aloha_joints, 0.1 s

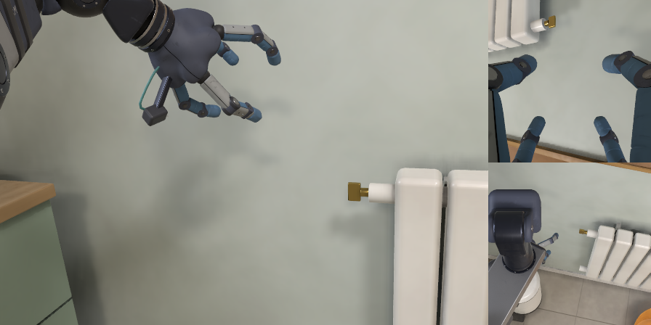R joints -46 11 108 77 -45 -79, 466 130 1088, 83 -13 -54, 49 64 59, 100, tips 0 -58 147, 58 0 147, 0 58 147, -58 0 147. Torso joints 555. Base. Camera -39 -259 1166, 75 59 -29, 59 -80 -8
[-0.798, 0.184, 1.886, 1.337, -0.788, -1.374, 0.66, 0.000, -0.058, 0.147, 0.058, 0.000, 0.147, 0.000, 0.058, 0.147, -0.058, 0.000, 0.147, 0.555, 0.000, 0.000, 0.000]

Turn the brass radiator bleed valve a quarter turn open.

[-0.799, 0.186, 1.882, 1.340, -0.785, -1.375, 0.67, 0.000, -0.059, 0.147, 0.058, 0.000, 0.147, 0.000, 0.058, 0.147, -0.058, 0.000, 0.147, 0.555, 0.023, 0.048, -0.117]
